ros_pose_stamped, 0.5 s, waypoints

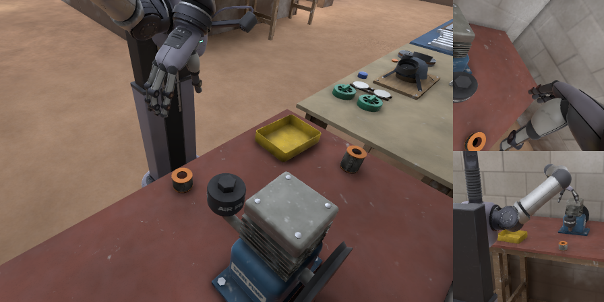R 493 -325 284, 0 0 -100, 22 -97 0, 81, tips 13 -10 103, 18 89 104, 3 90 105, -11 90 102. Camera 841 -561 532, -52 54 -66, 69 72 5
pose: {position: {x: 0.4929, y: -0.3246, z: 0.2840}, orientation: {x: 0.994, y: 0.112, z: 0.000, w: 0.001}}
gripper: {position: 0.0806}
thumb: {thumb_x: 0.0125, thumb_y: -0.0104, thumb_z: 0.1033}
index: {index_x: 0.0177, index_y: 0.0890, index_z: 0.1043}
middle: {middle_x: 0.0033, middle_y: 0.0896, middle_z: 0.1053}
ring: {ring_x: -0.0105, ring_y: 0.0899, ring_z: 0.1022}

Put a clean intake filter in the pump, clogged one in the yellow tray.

pose: {position: {x: 0.5954, y: -0.3258, z: 0.2473}, orientation: {x: 0.993, y: 0.121, z: -0.001, w: 0.002}}
thumb: {thumb_x: 0.0125, thumb_y: -0.0103, thumb_z: 0.1033}
